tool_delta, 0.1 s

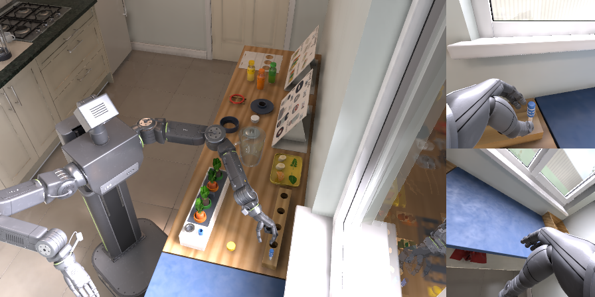R -453 1194 537, 0 100 0, 72 0 -69, 81, tips 13 -10 103, 18 89 104, 3 90 105, -11 90 102, -24 88 86. L 166 1329 786, -5 77 -63, -99 3 12, 30, tips 13 -18 105, 20 -60 105, 5 -61 105, -9 -34 56, -18 -33 50. Base. Camera 2306, 0 71 70, 100 0 0

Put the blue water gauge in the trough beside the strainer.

R500500500500500500500 L501478503507501487501t500500500i500500500m500500500r500500500l500501500 B500500500
